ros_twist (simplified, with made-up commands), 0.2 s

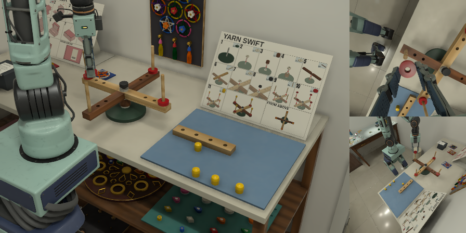R 341 112 1039, 1 0 -100, 78 62 1, 38. Base. Camera -554 -721 1610, 73 43 -54, 50 -86 0

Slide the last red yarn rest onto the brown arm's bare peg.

twist: {linear: {x: -0.007, y: 0.013, z: -0.014}, angular: {x: 0.00, y: 0.00, z: 0.00}}
gripper: {position: 0.034}
cmd_vel: {linear: {x: 0.000, y: 0.000}, angular: {z: 0.00}}
